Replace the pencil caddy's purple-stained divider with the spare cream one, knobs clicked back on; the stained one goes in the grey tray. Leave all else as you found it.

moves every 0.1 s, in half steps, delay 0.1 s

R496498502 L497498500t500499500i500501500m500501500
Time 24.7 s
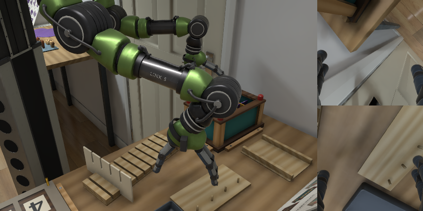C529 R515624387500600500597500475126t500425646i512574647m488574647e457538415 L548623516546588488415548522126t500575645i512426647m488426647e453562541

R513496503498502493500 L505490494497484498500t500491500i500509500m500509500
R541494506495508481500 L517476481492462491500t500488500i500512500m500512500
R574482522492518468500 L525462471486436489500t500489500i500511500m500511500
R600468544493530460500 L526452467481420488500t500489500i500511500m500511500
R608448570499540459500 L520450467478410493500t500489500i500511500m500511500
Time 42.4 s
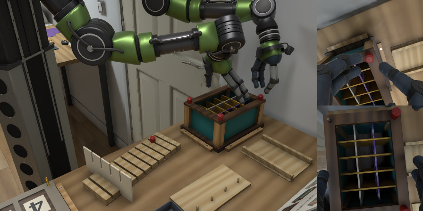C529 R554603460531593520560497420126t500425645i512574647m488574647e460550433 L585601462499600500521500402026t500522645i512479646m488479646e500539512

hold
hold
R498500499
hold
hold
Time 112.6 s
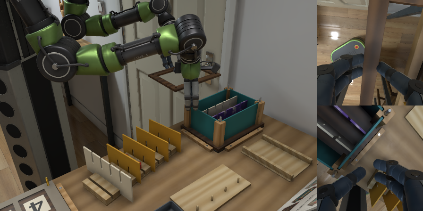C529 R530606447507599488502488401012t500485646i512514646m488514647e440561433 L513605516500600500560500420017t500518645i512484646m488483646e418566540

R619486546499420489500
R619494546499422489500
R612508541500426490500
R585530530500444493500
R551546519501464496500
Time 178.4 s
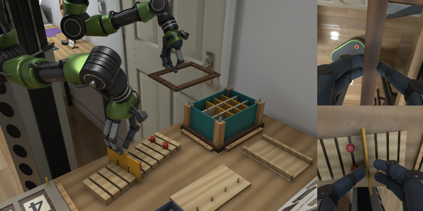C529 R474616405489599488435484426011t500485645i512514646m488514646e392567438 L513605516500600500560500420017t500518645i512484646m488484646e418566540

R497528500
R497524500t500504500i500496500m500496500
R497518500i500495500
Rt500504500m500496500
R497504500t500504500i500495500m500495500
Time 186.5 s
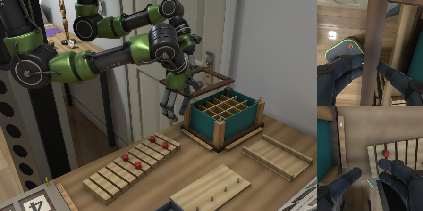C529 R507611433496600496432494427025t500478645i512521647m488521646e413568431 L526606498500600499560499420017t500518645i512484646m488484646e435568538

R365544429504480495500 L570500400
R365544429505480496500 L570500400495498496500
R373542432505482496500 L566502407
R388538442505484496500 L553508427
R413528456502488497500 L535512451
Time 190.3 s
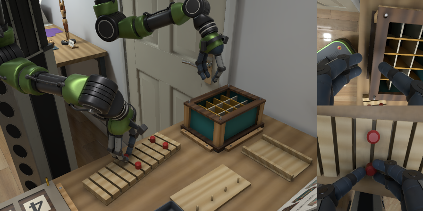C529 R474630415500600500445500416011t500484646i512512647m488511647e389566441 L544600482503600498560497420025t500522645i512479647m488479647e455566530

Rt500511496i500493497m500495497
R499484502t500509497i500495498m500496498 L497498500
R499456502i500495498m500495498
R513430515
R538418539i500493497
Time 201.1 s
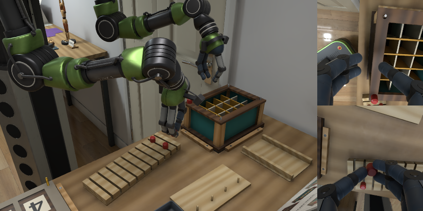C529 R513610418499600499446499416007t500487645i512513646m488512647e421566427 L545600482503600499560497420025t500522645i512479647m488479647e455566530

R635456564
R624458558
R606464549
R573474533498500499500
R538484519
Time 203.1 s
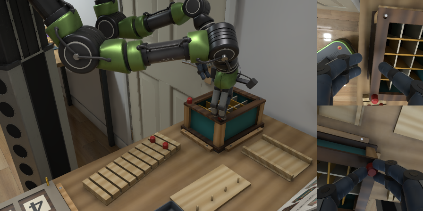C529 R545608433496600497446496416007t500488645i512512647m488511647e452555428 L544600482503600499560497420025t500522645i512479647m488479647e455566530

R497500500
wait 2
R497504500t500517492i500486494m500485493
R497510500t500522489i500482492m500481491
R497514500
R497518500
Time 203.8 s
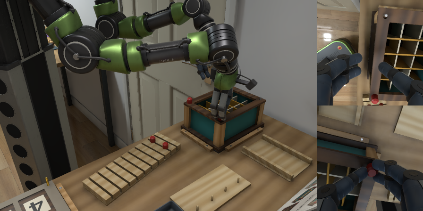C529 R545609433496600497446496416005t500489645i512512646m488511646e452555428 L544600482503600499560497420025t500522645i512479647m488479647e455566530

R498520499
R498524499
hold
hold
R497512498
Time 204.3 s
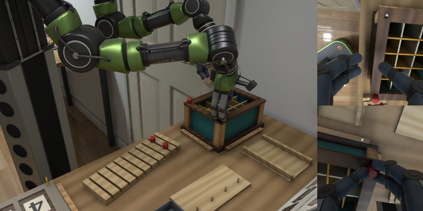C529 R546610433497600497445496416005t500489644i512511646m488511646e452555428 L544600482503600498560497420025t500522645i512479647m488479647e455566530

R497502498
R496494499
R496490499
R496490499
Rt500522489m500482492
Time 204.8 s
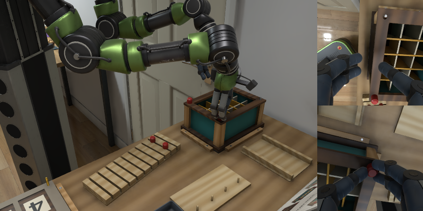C529 R546609433496600497446495416005t500489645i512511646m488511646e452555428 L545600482503600499560497420025t500522645i512479647m488479647e455566530

Rt500520490i500485494m500484493
Rt500522489i500483493m500482492
hold
hold
R498494499t500519491i500486494m500484493 L477502480500508500500
R498496499t500508497i500494498m500493498 L453506459502520501500
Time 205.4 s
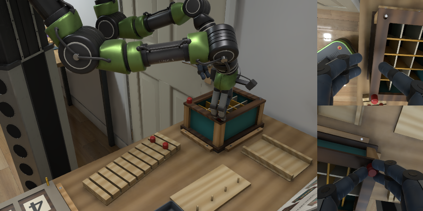C529 R545609433496600497446496416005t500489645i512511646m488511647e451555428 L544600482503600499560497420025t500522645i512479647m488479647e455566530

Rt500499500i500501500m500501500 L422510430502534501500
R497490500t500498500i500502500m500502500 L399512412502542501500
R497466500t500497499i500503499m500503499 L386514399502548501500
R492440497t500497499i500503499m500504499 L381516396502550501500
R469430481t500493500i500507499m500508499 L381516393500552503500
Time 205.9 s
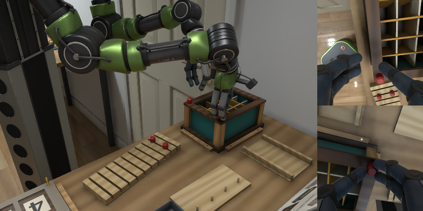C529 R545606433496600497445496416011t500486645i512514646m488514647e452555428 L527602466502600500537499407025t500522645i512479647m488479647e449567529

R441442459i500506500m500507500 L382516394500552503500
R408474436t500495501 L382518394499552502500
R384504421 L384524395499550502500
R370526413 L394546405499546502500
R367534410 L411568419500538503500
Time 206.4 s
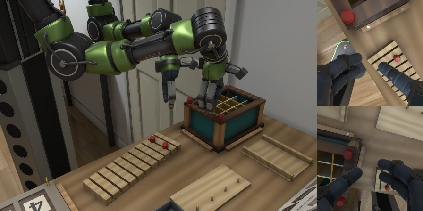C529 R531598422497600497445496416025t500479645i512520646m488521646e437562425 L503607444501600500501500400025t500522645i512479647m488479647e447567526

R369538412 L439584448500526503500
R373538415 L465584470499514502500
R388534426 L487560490
R411526442 L496532499497502500500
R444516464
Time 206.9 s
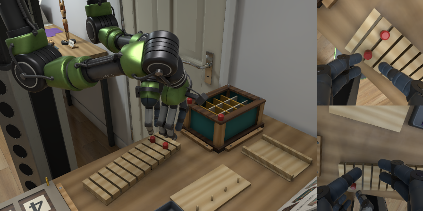C529 R507605406497600498445496416025t500479645i512520646m488521646e421566425 L493621435500600501486501401025t500522645i512479647m488479647e446566524

R472506484
hold
hold
hold
L499498502
hold
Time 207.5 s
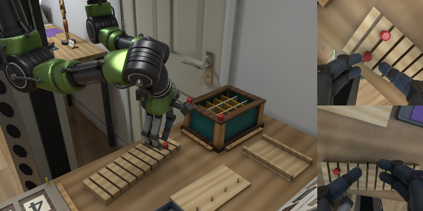C529 R500607401496600498446496416025t500479645i512520646m488521646e417567426 L493622435500600500485500401025t500522645i512479647m488479647e446566524

hold
R498498503
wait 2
L499516504
L500532507
L500542507
L499538504t500496500i500505500m500504500
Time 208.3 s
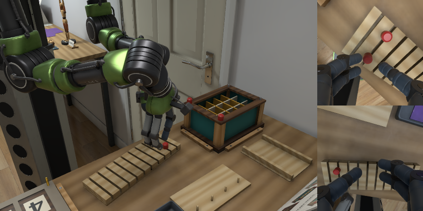C529 R500607401496600497446496416025t500479645i512520646m488521646e416567426 L493626435500600500485500401025t500522645i512479647m488479647e446567524

L498526503m500505500
L499514502t500496500i500506500m500505500
L499506502500500500500t500496500i500506500m500505500
Lt500496500i500506500m500505500
Lt500496500i500506500m500505500
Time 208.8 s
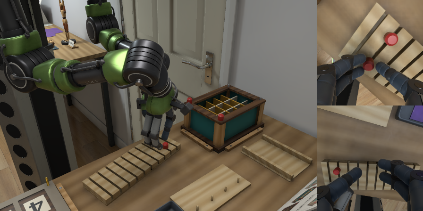C529 R500607401496600497446496416025t500479645i512520646m488521646e416567426 L493630435500600500486500401013t500516645i512487647m488485647e447566524

Lt500496500i500506500m500505500
Lt500501500i500501499m500505500
Lt500496498i500504498m500503499
Lt500491496i500507496m500505497
Lt500488496i500508497m500506497
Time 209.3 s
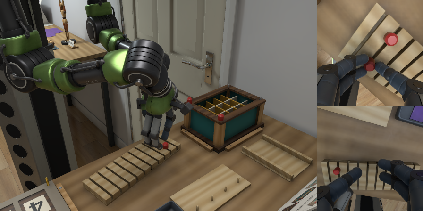C529 R500607401496600497446496416025t500479645i512520646m488521646e416567426 L493630436500600500486500401009t500515645i512489647m488488647e447566524

L499484502t500491497i500506498m500505498
L499458502
L500420503t500493497i500507497
L501388506m500506497
L518374519500496500500
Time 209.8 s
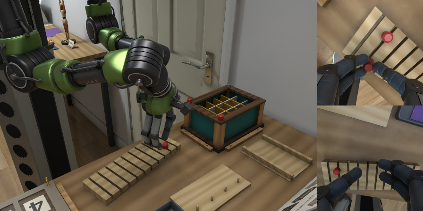C529 R500607401496600497446496416025t500479645i512520646m488521646e416567426 L494622435500600500486500401008t500514645i512489647m488488647e446567524

L546382538500492500500t500492497i500508497m500507497
L578408560502488501500t500491497m500508497
L601438578502486501500t500490496i500509497
L616460589502484501500
L620472593501484498500i500509496
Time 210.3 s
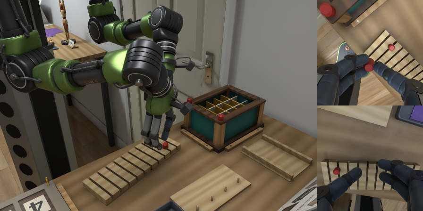C529 R500607401496600498446496416025t500479645i512520646m488521646e416567426 L507602445500600499492499400007t500513645i512489647m488488646e449566524

L620474593501482498500
R498498503 L620474593501482498500
L620474593501482498500
L619474594501482498500
L620474593500484500500
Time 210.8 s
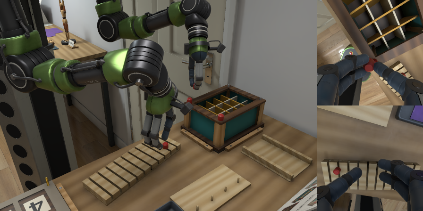C529 R500607401496600497446496416025t500479645i512520646m488521646e416567426 L535596466500600499506499400007t500513645i512490646m488488646e461564525

L620474593500484500500
L619480592502482501500
L616488589501482498500
L595508576501486498500
L565534553501490498500
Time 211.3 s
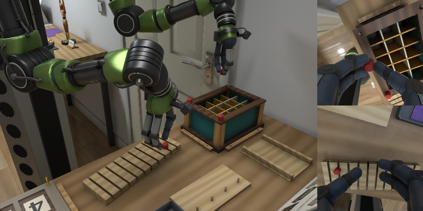C529 R500607401496600497446496416025t500479645i512520646m488521646e416567426 L559594485499600499518499402007t500513645i512490646m488488646e476559526

L534544528
L511532511
L502514504
hold
L497500500
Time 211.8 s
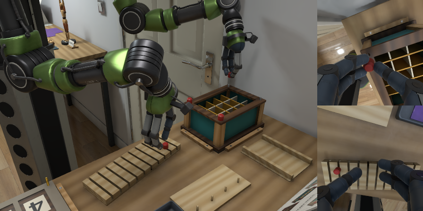C529 R500607401496600497446496416025t500479645i512520646m488521646e416567426 L564599488500600500520500402007t500513645i512490646m488488646e478558527

hold
L497500500
L499508502503500500500
L496518502506500499500
L496528502507500500500
L496530502507500500500
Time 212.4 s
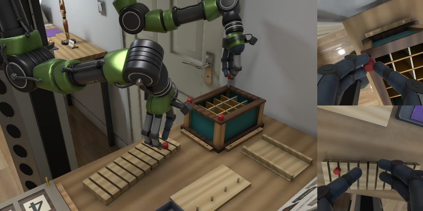C529 R500607401496600497446496416025t500479645i512520646m488521646e416567426 L564602488500600502521502402007t500513645i512490646m488488646e477558527

L496528502
L499522502
L499518502
L497516500
L497510500
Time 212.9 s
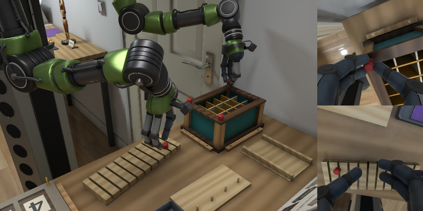C529 R500607401496600497446496416025t500479645i512520646m488521646e416567426 L564607489499600504520504402007t500513645i512490646m488488646e477558526

L497506500m500509496
hold
hold
hold
L499504502t500488495i500511496m500511496
L499510502t500486494i500512495m500512495
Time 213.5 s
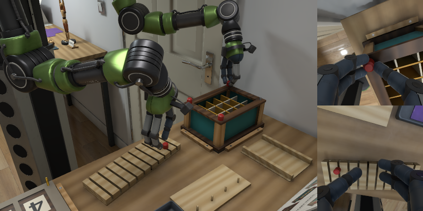C529 R500607401496600497446496416025t500479645i512520646m488521646e416567426 L564608489499600504520504402007t500513645i512490646m488489646e477558527

L499514502
L499514502
L497518500t500484493i500514494m500514494
L499522502t500482491i500515493m500516493
Lt500481490i500517492m500517492
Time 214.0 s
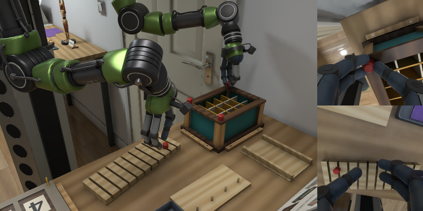C529 R499607401496600497446496416025t500479645i512520646m488521646e416567426 L564609488500600504521504402006t500512644i512490646m488489646e477558526

L498516503t500481491
L498508503m500517493
L498500503
L498492503
L498486503
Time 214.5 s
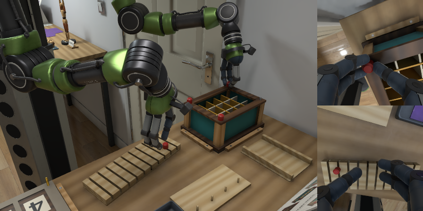C529 R500607401496600497446496416025t500479645i512520646m488521646e417567426 L564610488500600504521504402005t500512643i512491646m488488646e477558526

hold
hold
hold
hold
hold
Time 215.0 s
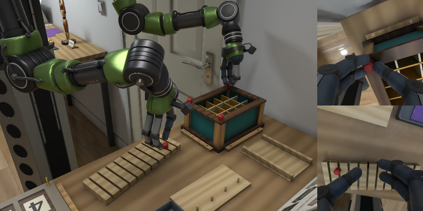C529 R500607401496600497446496416025t500479645i512520646m488521646e416567426 L564609489499600504520504402005t500512644i512491646m488489646e477558527

hold
R488500493 Lt500482491i500515493m500515493
R475498486 Lt500492496i500507497m500507497
R464498478 Lt500501500i500499500m500499500
R461498478 L497490500t500502500i500498500m500498500
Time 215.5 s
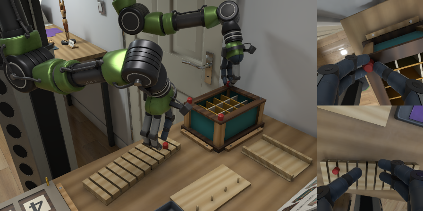C529 R499607400496600497446496416025t500479645i512520646m488521646e415567426 L564609489499600504521504402006t500513644i512491646m488488646e477558527

R472498484 L497464500t500502500i500497500m500497500
L492436497t500503500i500497500m500497500
R494500498 L471424472500504500500t500506501i500492500m500494500
L445430447499510502500i500492500m500494500
L415456417499514502500t500504501
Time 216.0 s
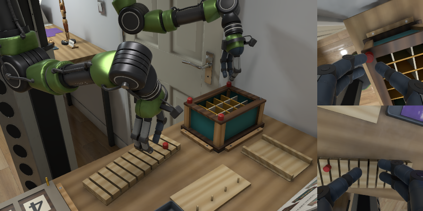C529 R494607397496600497446496416025t500479645i512520646m488521646e413567427 L563600488500600504520504402015t500517644i512486647m488484646e477558526

L394482395499518502500t500503501
L382502384497518500500
L379508382497520500500
L379510382497520500500
L381510383497520500500
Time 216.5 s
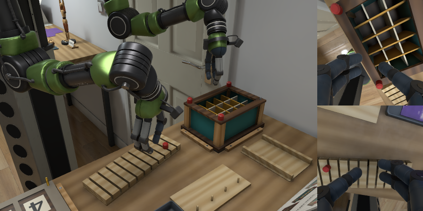C529 R494607397496600497446496416025t500479645i512520646m488521646e413567427 L542596467500600503508503400025t500522646i512480646m488479646e467562522

L381512383496518502500
L381512383494518501500
L381522386494518501500
L386540389496518499500
L402574407497516500500
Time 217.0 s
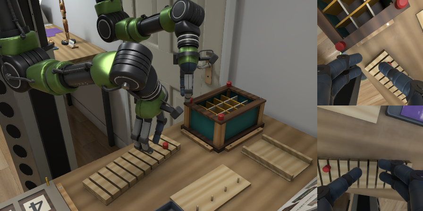C529 R494607397496600497446496416025t500479645i512520646m488521646e413567427 L516600439500600501493501400025t500522646i512479646m488479646e457563516

L423604426497514500500
L450614454
L473604476
L489570494
hold
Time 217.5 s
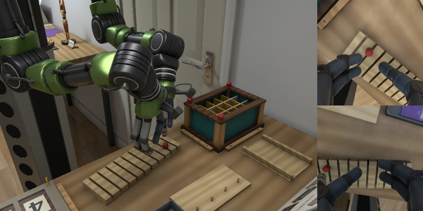C529 R494607397496600497446496416025t500479645i512520646m488521646e413567427 L503620426500600501486501401025t500522646i512479646m488479646e454563514

hold
hold
hold
hold
hold
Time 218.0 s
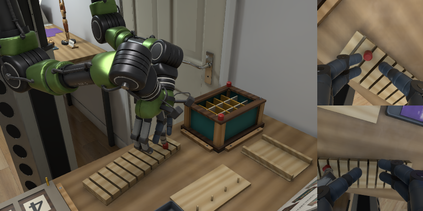C529 R494607397496600498446496416025t500479645i512520646m488521646e413567427 L503622427500600500486500401025t500522646i512479646m488479646e454563514

hold
L500500503
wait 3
L499514504
L501530506
L501540506
L502538504t500495500i500504500m500504500
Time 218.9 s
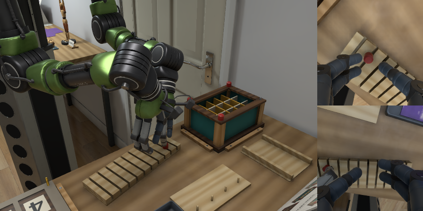C529 R494607397496600497446496416025t500479645i512520646m488521646e413567427 L503625427500600500486500401025t500522646i512479646m488479646e454563514

L500526503i500505500
Lt500495500m500505500
L498504503t500495500i500505500m500505500
Lt500495500i500505500m500505500
L498500503t500495500i500505500m500505500
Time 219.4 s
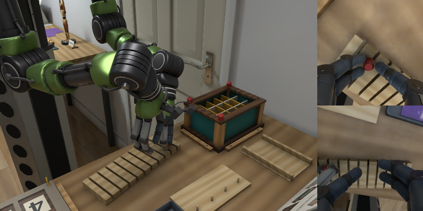C529 R494607397496600497446496416025t500479645i512520646m488521646e413567427 L503630427500600500486500401013t500516646i512485647m488485646e455563514

Lt500499500i500505500m500505500
Lt500497498i500502499m500502499
Lt500492497i500504498m500504498
Lt500487495i500507497m500507497
Lt500488495i500508497m500508497
R500498503 L499484502t500489495i500509496m500509496
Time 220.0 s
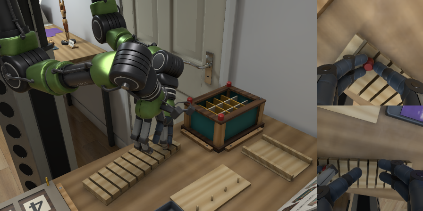C529 R494607397496600497446496416025t500479645i512520646m488521646e413567427 L503630427500600500486500401008t500512645i512487647m488487647e454563514

R505498506 L499456502m500510496
R507498508 L500416503t500490496i500510496
L506380505
L531372516500496500500
L567388531500492500500
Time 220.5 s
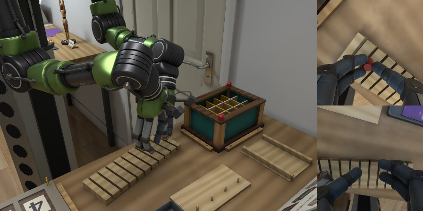C529 R495607398496600498446496416025t500479645i512520646m488521646e414567427 L504619427501600500486500401007t500512645i512488646m488487646e454563514

L603422547502488501500
L630454557502484501500
L644476563502482501500
L647486565500482500500
L647488565501482498500
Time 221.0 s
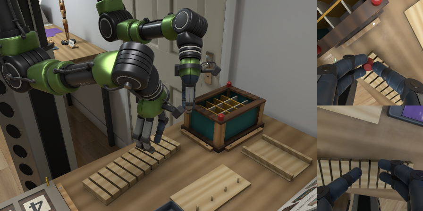C529 R495607398496600498446496416025t500479645i512520646m488521646e414567427 L524603436500600500495500400007t500512645i512488646m488487646e463561513

L646488567500482497500
L647488565501480498500
L647488565501482498500
L647488565501482498500
L647488565500482497500
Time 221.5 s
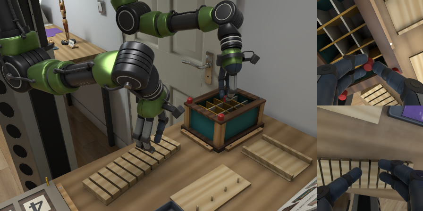C529 R495607398496600497446496416025t500479645i512520646m488521646e414567427 L555601449500600500508500400007t500512645i512488646m488487646e480553511

L635488561500482497500
L614488552498484499500
L579490538
hold
L514496508501498498500
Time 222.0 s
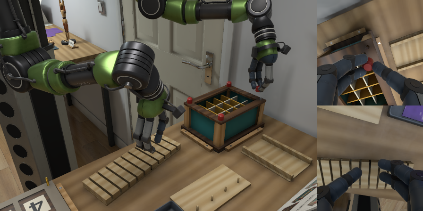C529 R495607398496600497446496416025t500479645i512520646m488521646e414567427 L583599461500600500520500402007t500512645i512488646m488487646e500539512

L500498503
hold
hold
L499508502503500500500
L500520500504500501500
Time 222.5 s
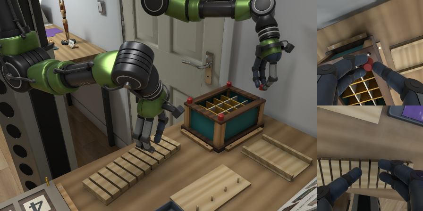C529 R495607398496600497446496416025t500479645i512520646m488521646e414567427 L584599461500600500520500402007t500512645i512488646m488487646e500539512

L500528500509500502500
L500530500509500502500
L499526502
L497522500
L496518502
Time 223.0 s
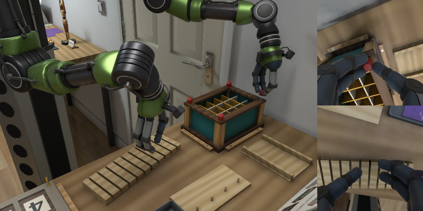C529 R495607398496600497446496416025t500479645i512520646m488521646e414567427 L585605461499600505520505402007t500512645i512488646m488487646e502535510

L496516502
L498510503500500500500
hold
hold
hold
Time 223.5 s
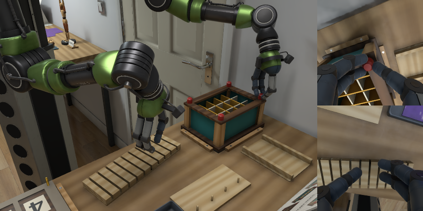C529 R495607398496600497446496416025t500479645i512520646m488521646e414567427 L584608461499600505520506402007t500512645i512488646m488487646e503535509

hold
hold
hold
L496498502
hold
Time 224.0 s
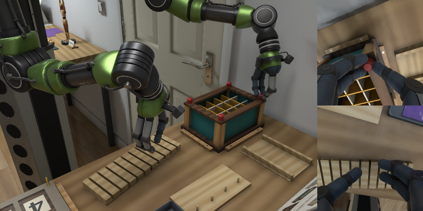C529 R495607398496600497446496416025t500479645i512520646m488521646e414567427 L584608461499600505520506402007t500512645i512488646m488487646e503535509

Lt500491497m500510496
hold
hold
L497504500t500484493i500514494m500514494
L497508500t500480490i500517492m500518492
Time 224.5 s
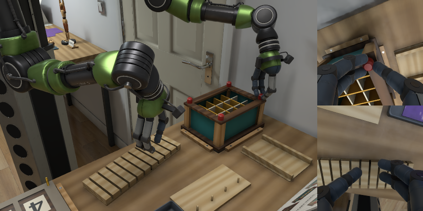C529 R495607398496600497446496416025t500479645i512520646m488521646e414567427 L584608461499600505520506402007t500512645i512488646m488488646e503535509

L497512500t500479489
L496514502t500480490i500518492
L496518502
L496520502t500481491m500519492
L496520502
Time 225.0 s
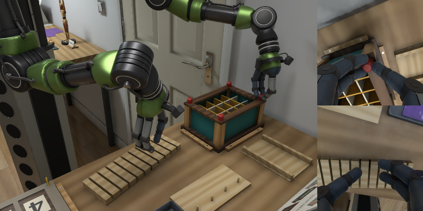C529 R495607398496600497446496416025t500479645i512520646m488521646e414567427 L585609461499600505520505402005t500511644i512488646m488488646e504534509

R502500501
L496510502t500480489i500517493m500517493
L495502504
L495494504
L496488502
